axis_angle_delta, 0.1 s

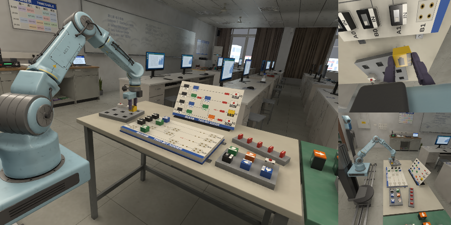R 603 93 113, 0 0 -100, -99 -12 -1, 33. Base. Camera -128 -613 415, 80 51 -31, 56 -83 7

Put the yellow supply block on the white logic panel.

position: 0.0 -5.1 0.0; rotation: 0.00 0.00 -1.00 1.0; gripper: 0.0
